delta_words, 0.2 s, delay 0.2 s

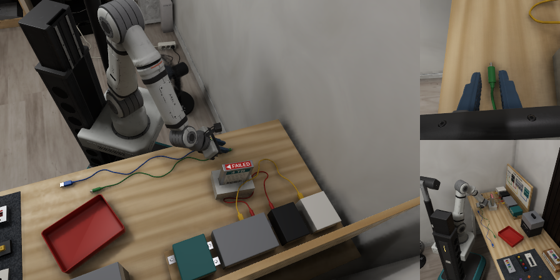R 133 899 558, 68 68 28, 37 1 -93, 23. Base. Camera 940, 7 84 54, 100 -9 0

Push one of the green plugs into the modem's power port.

R right 14 down 23 away 4 tipaway 0
